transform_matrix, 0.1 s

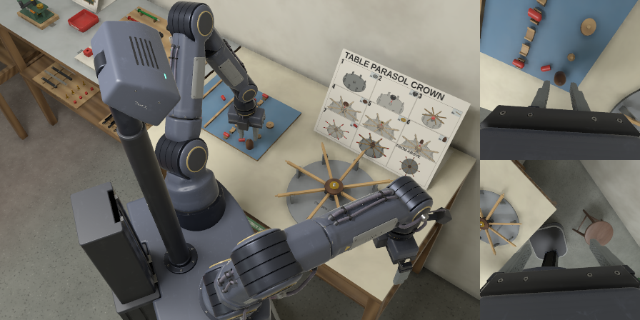R 404 -261 332, 0 0 -100, -15 -99 0, 110. L 304 387 71, 0 0 -100, 81 -59 0, 37. Base. Camera 3 -648 1364, 15 59 -80, 94 -34 -8
right matrix: 0.988 -0.153 0.000 0.404 -0.153 -0.988 0.003 -0.261 -0.001 -0.003 -1.000 0.332; gripper: 0.110
left matrix: 0.591 0.807 0.004 0.304 0.807 -0.591 -0.001 0.387 0.002 0.004 -1.000 0.071; gripper: 0.037
base: 0.000 0.000 0.000

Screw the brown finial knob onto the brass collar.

right matrix: 0.988 -0.153 0.000 0.404 -0.153 -0.988 0.003 -0.261 -0.001 -0.003 -1.000 0.331
left matrix: 0.591 0.807 0.003 0.305 0.807 -0.591 -0.001 0.388 0.001 0.003 -1.000 0.050
